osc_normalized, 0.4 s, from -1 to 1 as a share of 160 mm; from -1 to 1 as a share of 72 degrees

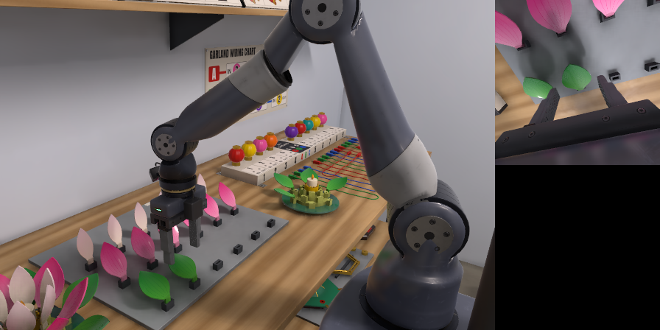R 465 136 84, -5 0 -100, 3 -100 0, 67. Base. Camera -26 664 525, 51 -79 -34, -83 -56 4

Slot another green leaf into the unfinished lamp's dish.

[0.004, 0.003, -0.035, 0.000, 0.000, 0.000, -0.22, 0.000, 0.000, 0.000]
